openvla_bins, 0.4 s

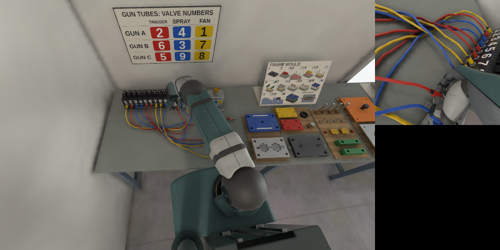R -69 -118 1127, 53 24 81, -85 21 49, 1, tips 15 35 105, 20 57 109, 7 45 63. Base. Head -10 59. Camera 948, 0 -51 -86

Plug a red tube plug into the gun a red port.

128 126 129 128 128 128 0 128 128 128 128 128 128 128 128 128 128 128 128 128 128
